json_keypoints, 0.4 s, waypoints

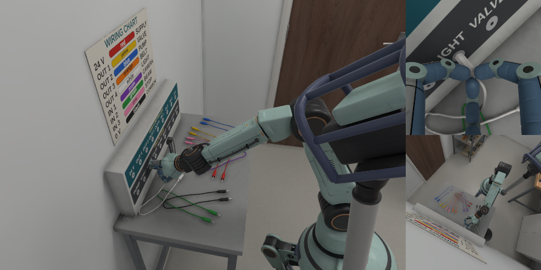R 614 116 71, 77 -10 -63, -59 -48 -65, 7, tips 0 -13 131, 10 4 132, -10 4 132. Base. Camera 131 664 829, 35 -68 -64, -89 -45 -2
{"arm": {"points": [521.4, 127.9, 146.7, 622.1, 122.7, 80.2, 606.1, 109.7, 62.5], "thumb": [0.0, -13.0, 130.8], "index": [10.4, 4.0, 131.9], "middle": [-9.8, 4.4, 131.8]}, "base": [0.0, 0.0, 0.000]}

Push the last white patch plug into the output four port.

{"arm": {"points": [520.5, 127.9, 147.0, 626.0, 126.5, 85.8, 600.7, 105.9, 57.8], "thumb": [0.0, -19.3, 132.1], "index": [16.5, 10.2, 133.2], "middle": [-17.4, 10.5, 132.1]}, "base": [0.1, 0.0, 0.000]}
